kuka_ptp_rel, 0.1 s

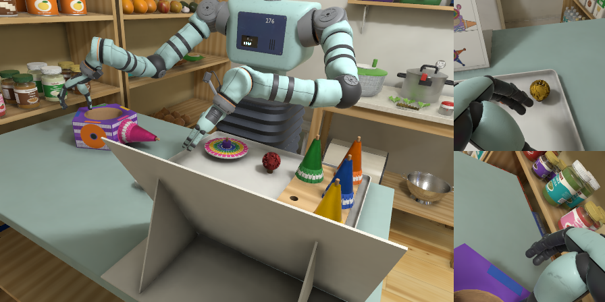R joints 38 31 -5 81 40 -117 95, 571 -403 117, 0 -1 -100, 59 -81 1, 66, tips 13 1 105, 18 79 105, 4 79 106. L joints 54 36 -54 96 65 -73 116, 523 23 110, -8 -62 -78, -93 -24 29, 65, tips 12 0 104, 18 -78 105, 3 -78 105. Torso joints 331. Base. Camera 1159 483 470, -78 -43 -45, -50 86 6

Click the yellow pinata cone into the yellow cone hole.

R: PTP_REL {A1 -0.03, A2 1.04, A3 -1.33, A4 0.05, A5 0.92, A6 3.01, A7 -3.50}
R: GRIP(65.7)
L: PTP_REL {A1 1.31, A2 2.40, A3 -0.33, A4 0.12, A5 2.68, A6 -2.84, A7 -1.55}
L: GRIP(65.2)
